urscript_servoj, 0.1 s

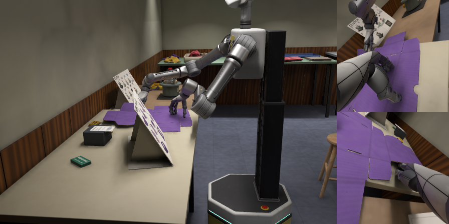R joints 48 32 -45 63 85 -56 -49, 735 -179 764, 2 5 -100, 37 93 5, 38, tips 30 105 101, 27 154 107, 5 165 111, -19 157 105. L joints 32 32 -73 123 11 -71 50, 453 -15 798, 1 0 -100, -75 67 -1, 78, tips 11 -3 134, 24 -97 135, 6 -96 135, -11 -99 131. Torso joints 749. Base. Camera 264 1970 1385, 13 -95 -28, -99 -12 -3
servoj([0.8362, 0.5578, -0.7799, 1.0918, 1.4756, -0.9759, -0.8636]) # right
rq_move(160) # right
set_thumb([0.030, 0.105, 0.101]) # right
set_index([0.027, 0.154, 0.107]) # right
set_middle([0.005, 0.165, 0.111]) # right
set_ring([-0.019, 0.157, 0.105]) # right
servoj([0.5601, 0.5532, -1.2809, 2.1416, 0.1892, -1.2369, 0.8639]) # left
rq_move(64) # left
set_thumb([0.011, -0.003, 0.134]) # left
set_index([0.024, -0.097, 0.135]) # left
set_middle([0.006, -0.096, 0.135]) # left
set_ring([-0.011, -0.099, 0.131]) # left
set_torso([0.749])
set_base([0.000, 0.000, 0.0000])

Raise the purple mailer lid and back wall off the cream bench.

servoj([0.8401, 0.5432, -0.7744, 1.0876, 1.4803, -0.9688, -0.8737]) # right
rq_move(152) # right
set_index([0.030, 0.158, 0.101]) # right
set_middle([0.006, 0.169, 0.104]) # right
servoj([0.5425, 0.5552, -1.2867, 2.1208, 0.1709, -1.2051, 0.8616]) # left
rq_move(63) # left
set_thumb([0.011, -0.005, 0.134]) # left
set_index([0.024, -0.098, 0.135]) # left
set_middle([0.006, -0.099, 0.136]) # left
set_ring([-0.011, -0.100, 0.131]) # left
set_base([0.000, 0.000, 0.0002])
